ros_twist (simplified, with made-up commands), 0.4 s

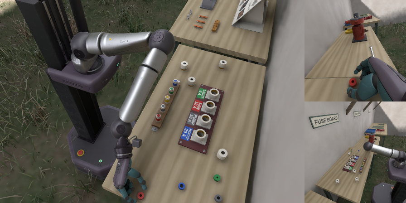R 492 -423 23, 71 -18 -68, -25 -97 0, 26, tips 15 18 124, 15 75 125, 6 43 75, -10 40 66, -22 39 60. Base. Camera 618 -614 848, -23 57 -79, 93 37 0

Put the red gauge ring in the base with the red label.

twist: {linear: {x: 0.002, y: -0.001, z: -0.020}, angular: {x: 0.00, y: 0.00, z: 0.00}}
gripper: {position: 0.026}
thumb: {thumb_x: 0.000, thumb_y: 0.000, thumb_z: 0.000}
index: {index_x: 0.000, index_y: 0.000, index_z: 0.000}
middle: {middle_x: 0.000, middle_y: 0.000, middle_z: 0.000}
ring: {ring_x: 0.000, ring_y: 0.000, ring_z: 0.000}
little: {little_x: 0.000, little_y: 0.000, little_z: 0.000}
cmd_vel: {linear: {x: 0.000, y: 0.000}, angular: {z: 0.000}}
